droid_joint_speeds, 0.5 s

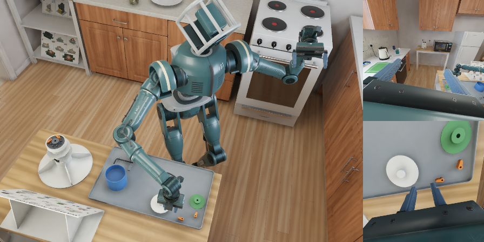R joints 62 53 -71 78 -105 84 -119, 510 -370 75, -1 0 -100, 63 78 -1, 36. L joints 40 57 33 121 -80 82 -6, 376 329 578, 78 -62 -7, -62 -76 -17, 110. Torso joints 397. Base. Camera 1063 -642 1394, -58 31 -76, 43 90 4

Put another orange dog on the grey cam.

[0.04, -0.31, -0.04, -0.30, -0.06, -0.03, -0.08, 0.67, 0.00, 0.00, 0.00, 0.00, 0.00, 0.00, 0.00, 0.00, 0.000, 0.000, 0.000, 0.000]
